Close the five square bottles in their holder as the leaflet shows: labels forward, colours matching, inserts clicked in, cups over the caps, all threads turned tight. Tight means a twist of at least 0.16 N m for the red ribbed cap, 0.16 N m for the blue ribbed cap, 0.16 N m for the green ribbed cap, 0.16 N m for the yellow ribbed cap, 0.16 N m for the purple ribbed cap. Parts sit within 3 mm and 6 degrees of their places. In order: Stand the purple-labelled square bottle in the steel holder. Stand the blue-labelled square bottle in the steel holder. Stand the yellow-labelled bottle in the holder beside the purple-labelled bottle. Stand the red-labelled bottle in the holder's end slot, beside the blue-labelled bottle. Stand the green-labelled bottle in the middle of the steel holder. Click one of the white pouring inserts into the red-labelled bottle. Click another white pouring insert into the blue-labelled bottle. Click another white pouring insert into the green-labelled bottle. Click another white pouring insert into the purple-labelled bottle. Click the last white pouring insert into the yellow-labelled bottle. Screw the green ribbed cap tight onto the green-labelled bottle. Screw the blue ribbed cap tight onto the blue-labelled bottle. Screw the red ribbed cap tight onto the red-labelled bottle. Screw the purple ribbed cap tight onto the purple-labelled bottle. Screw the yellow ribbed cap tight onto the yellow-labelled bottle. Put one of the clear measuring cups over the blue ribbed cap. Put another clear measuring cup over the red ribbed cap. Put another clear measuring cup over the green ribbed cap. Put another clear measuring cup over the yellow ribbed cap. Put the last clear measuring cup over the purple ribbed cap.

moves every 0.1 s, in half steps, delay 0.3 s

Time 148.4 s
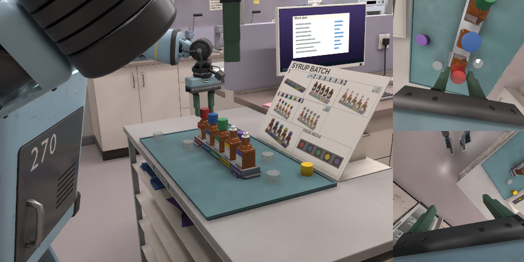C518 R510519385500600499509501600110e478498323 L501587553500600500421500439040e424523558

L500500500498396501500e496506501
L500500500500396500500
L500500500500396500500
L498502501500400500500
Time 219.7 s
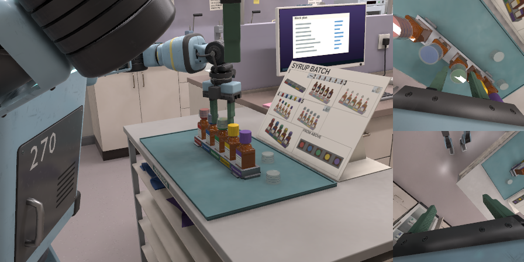C518 R510519385500600499509501600110e478498323 L514586520500600500576500435052e444535554

L502468499
L505444496
L517432493
L552454479
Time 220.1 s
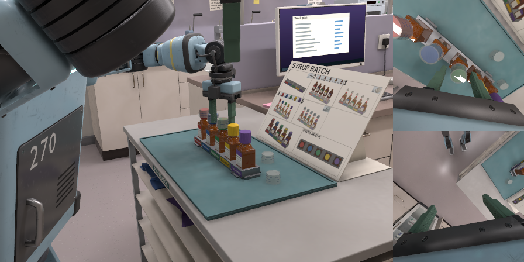C518 R510519385500600499509501600110e478498323 L514584521500600500576500435056e444535554

L588486464
L604506458e601514444
L602518458e591510441
L588544464500500500500
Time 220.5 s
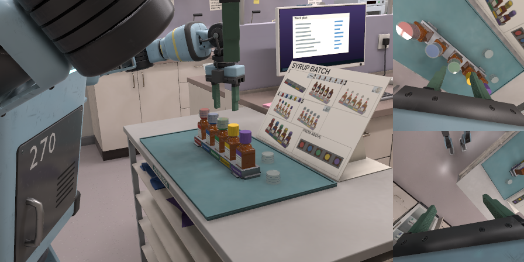C518 R509518385500600499509501600110e478498323 L522573517501600500576500435056e456536548

L569572472
L545592483
L525594493
L510574499
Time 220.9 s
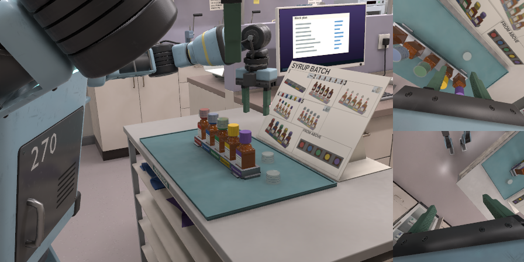C518 R510518385500600499509501600110e478498323 L542580509499600500576500435056e473540537

L502546499
L498522501
hold
hold
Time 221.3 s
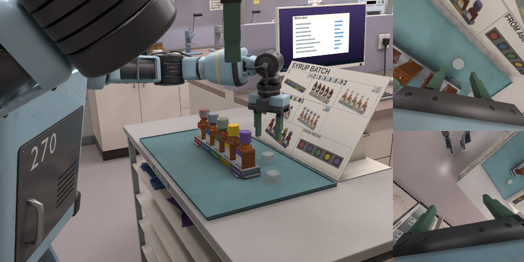C518 R510519385500600499509501600110e478498323 L547596507499600500576500435056e474546534

hold
L500516500
L500532500
L500548500
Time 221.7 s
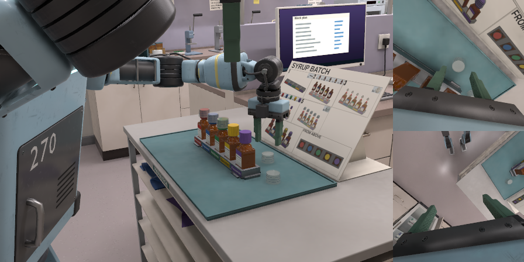C518 R510519385500600499509501600110e478498323 L547598508500600500576500435056e474546534

L500554500
L500544500
L500526500
L500510500
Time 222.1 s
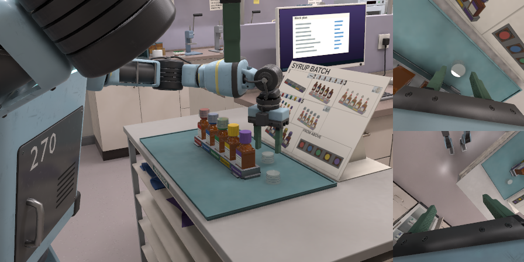C518 R510519385500600499509501600110e478498323 L547607508500600500576500435056e474549534

hold
hold
L500500500500500500474
hold
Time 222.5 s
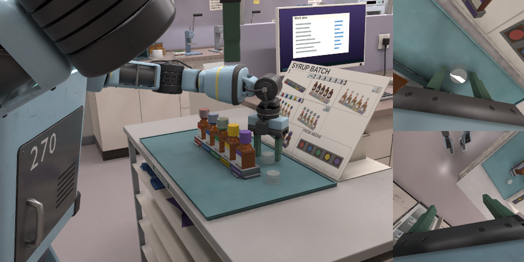C518 R510519385500600499509501600110e478498323 L546611508500600500576500435056e474551533

hold
hold
hold
hold
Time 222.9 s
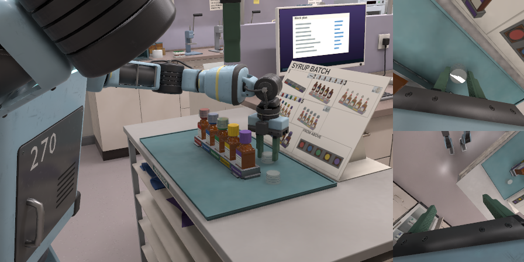C518 R510519385500600499509501600110e478498323 L546611508500600500576500435037e474551533

L500484500
L500464500500500500504
L498432501
L494406500
L487390498500500500500
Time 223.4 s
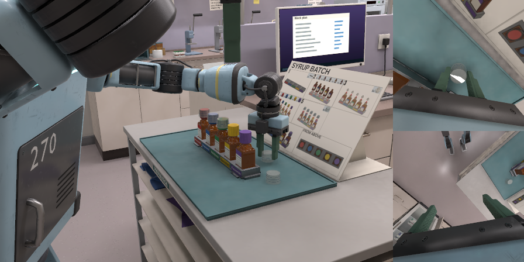C518 R510519385500600499509501600110e478498323 L547607508500600500576500435037e474549534

L476388495
L452400493
L429420491
L407456489e446478545
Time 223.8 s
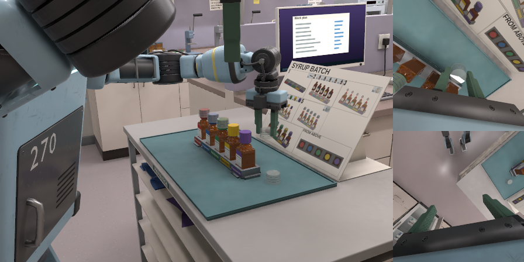C518 R510519385500600499509501600110e478498323 L544585507500600500576500435037e473542537

L403488488
L428510489
L460518493
L485516498
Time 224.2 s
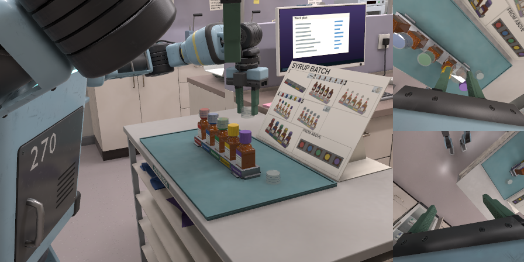C518 R510519385500600500509500600110e478498323 L526574505501600501576500435037e462537545

hold
hold
L499500498
hold
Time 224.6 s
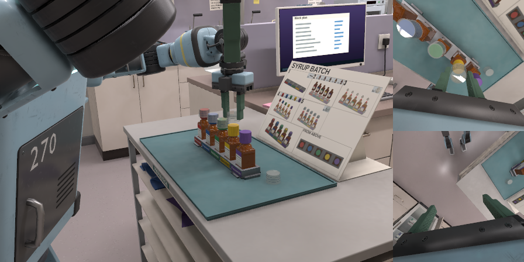C518 R510519385500600499509501600110e478498323 L521577504500600500576500435037e458537547

hold
L500512500
L500522500
L501532502
L501534502
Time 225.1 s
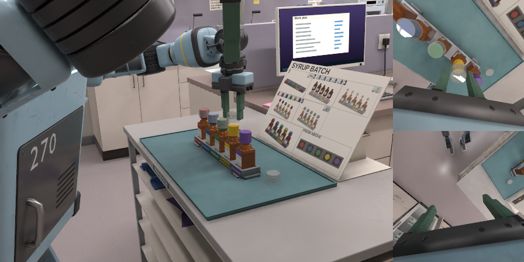C518 R510519385500600499509501600110e478498323 L521577504500600500576500435037e458538547

L500532500
L500524500
L500512500
hold
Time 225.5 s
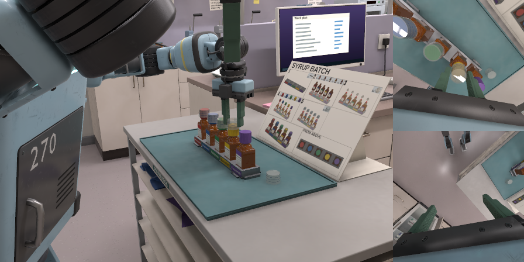C518 R510519385500600499509501600110e478498323 L521584504500600500576500435037e457539548

hold
L500502500500500500514
hold
hold
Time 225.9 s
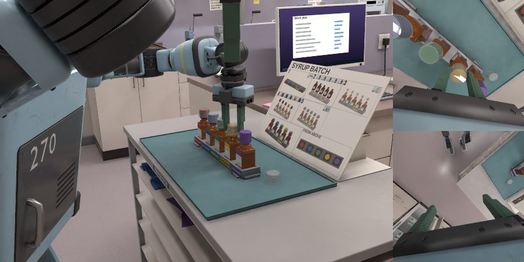C518 R510519385500600499509500600110e478498323 L521586504500600500576500435038e457540548

hold
L500498500500500500504
L500484500
L499468498
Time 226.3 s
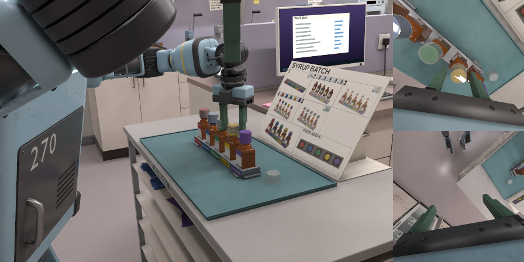C518 R510519385500600499509501600110e478498323 L521586504500600500576500435052e457540548

L505446490500502500500
L517434479500508500500
L538452450500530500500
L558484421500556500500
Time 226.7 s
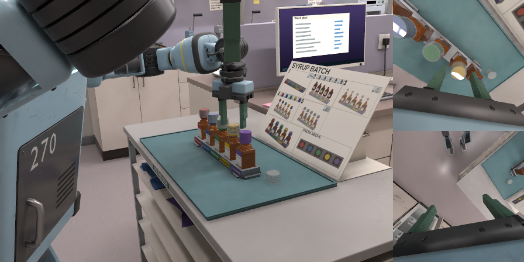C518 R510519385500600499509501600110e478498323 L521579504500600500576500435056e459538547

L569506407500572500500e587504427
L569516407500578500500
L560540418501582498500
L549568432501580498500
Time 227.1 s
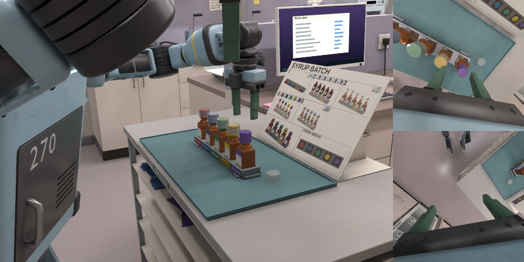C518 R510519385500600499509501600110e478498323 L532574489500600500548500412056e474539536

L533590455500566500500
L519596478500548500500
L507578494499526498500
L502548499
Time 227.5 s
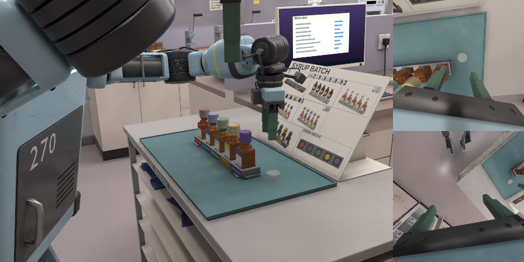C518 R510519385500600499509501600110e478498323 L543586474499600500493500400056e484543523

L500522500499502498500
hold
hold
L501500502
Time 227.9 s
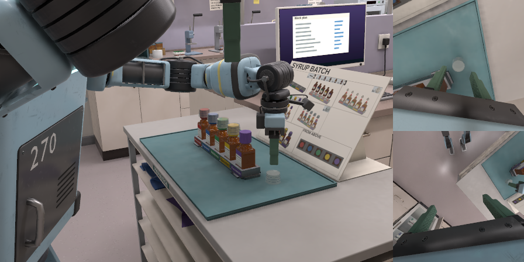C518 R510518385500600499509501600110e478498323 L544598473500600500481500402056e484548522

hold
hold
L500516500
L500534500
L500548500
